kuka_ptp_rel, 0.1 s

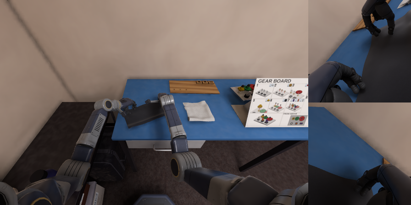R joints -28 43 23 52 -24 -45 11, 696 -44 861, 21 1 -98, 98 4 21, 32, tips 15 23 124, 24 70 126, 6 70 125, -10 40 66, -21 39 59. L joints 27 36 -37 67 47 -54 -36, 635 157 861, 18 -12 -98, -80 55 -22, 30, tips 15 -25 125, 24 -70 125, 6 -70 125, -9 -40 66, -21 -39 60. Torso joints 615. Base. Head 0 46. Camera 113 1 1478, 70 0 -72, 0 -100 0

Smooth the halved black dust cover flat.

R: PTP_REL {A1 0.78, A2 0.48, A3 -0.39, A4 -0.90, A5 2.46, A6 0.60, A7 -3.22}
R: GRIP(32.7)
L: PTP_REL {A1 0.44, A2 -1.59, A3 -0.12, A4 2.28, A5 -2.20, A6 -0.10, A7 2.02}
L: GRIP(35.7)
L: SET_thumb({thumb_x -0.4, thumb_y 2.0, thumb_z -0.7})
